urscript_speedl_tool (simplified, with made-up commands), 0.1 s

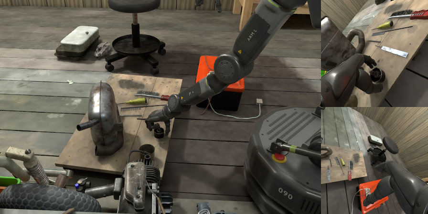R 198 363 1231, 0 100 0, -65 0 76, 96, tips 15 -12 123, 21 106 124, 4 106 125, -13 107 122, -28 104 102. L -5 846 1017, 0 100 0, 84 0 -54, 62, tips 15 -8 124, 24 -85 126, 6 -85 126, -10 -40 66, -21 -39 60. Camera 965, 0 58 82, 100 0 0

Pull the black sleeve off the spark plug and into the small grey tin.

right: speedl(in_tool([0.000, 0.000, 0.000, 0.00, 0.00, 0.00]), a=5)
right: rq_move(0)
right: set_thumb([0.000, 0.000, 0.000])
right: set_index([0.000, 0.000, 0.000])
right: set_middle([0.000, 0.000, 0.000])
right: set_ring([0.000, 0.000, 0.000])
right: set_little([0.000, 0.000, 0.000])
left: speedl(in_tool([0.000, 0.000, 0.000, 0.00, 0.00, 0.00]), a=5)
left: rq_move(115)
left: set_thumb([0.000, -0.024, 0.000])
left: set_index([0.000, 0.026, 0.000])
left: set_middle([0.005, 0.026, 0.000])
left: set_ring([0.000, 0.000, 0.000])
left: set_little([0.000, 0.000, 0.000])
